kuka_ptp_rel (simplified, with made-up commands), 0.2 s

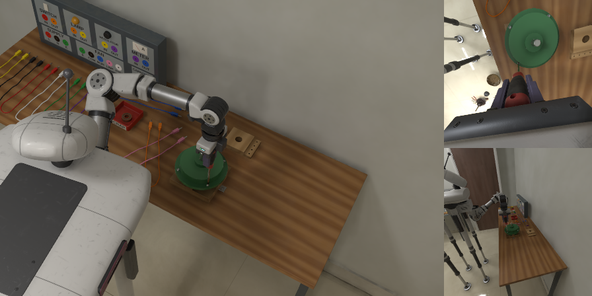R joints -23 114 70 115 60 96 3, 535 -262 222, 0 0 -100, 98 -18 0, 33. Torso joints 553. Base. Camera -461 -525 1569, 61 14 -78, 32 -94 8

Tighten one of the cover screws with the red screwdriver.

PTP_REL {A1 0.25, A2 -0.40, A3 -0.37, A4 0.05, A5 0.27, A6 0.48, A7 -25.93}
GRIP(1.2)
